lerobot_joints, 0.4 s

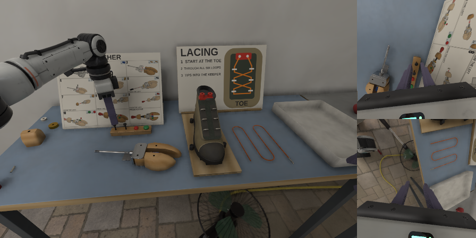R joints 145 78 -121 130 -86 93 -27, 387 -352 144, 32 -11 -94, 91 -22 34, 48. L joints 97 24 -91 39 93 -96 -44, 633 291 73, 0 0 -100, 86 51 0, 28. Torso joints 241. Base. Head 4 36. Camera 158 7 426, 81 6 -58, 8 -100 0
{"right_j1.pos": 144.7, "right_j2.pos": 78.2, "right_j3.pos": -121.4, "right_j4.pos": 130.2, "right_j5.pos": -86.4, "right_j6.pos": 93.2, "right_j7.pos": -27.1, "right_grip.pos": 38, "left_j1.pos": 96.9, "left_j2.pos": 23.9, "left_j3.pos": -91.2, "left_j4.pos": 38.6, "left_j5.pos": 92.9, "left_j6.pos": -95.9, "left_j7.pos": -44.3, "left_grip.pos": 22, "t1.pos": 240.8, "forward.pos": 0.0, "left.pos": 0.0, "turn_left.pos": 0.0, "pan.pos": 4.3, "tilt.pos": 35.5}

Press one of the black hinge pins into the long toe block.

{"right_j1.pos": 144.7, "right_j2.pos": 78.2, "right_j3.pos": -121.4, "right_j4.pos": 130.2, "right_j5.pos": -86.4, "right_j6.pos": 93.2, "right_j7.pos": -27.1, "right_grip.pos": 38, "left_j1.pos": 95.3, "left_j2.pos": 25.0, "left_j3.pos": -90.9, "left_j4.pos": 40.6, "left_j5.pos": 92.4, "left_j6.pos": -94.4, "left_j7.pos": -43.5, "left_grip.pos": 22, "t1.pos": 240.8, "forward.pos": 0.0, "left.pos": 0.1, "turn_left.pos": 0.0, "pan.pos": 4.4, "tilt.pos": 35.5}
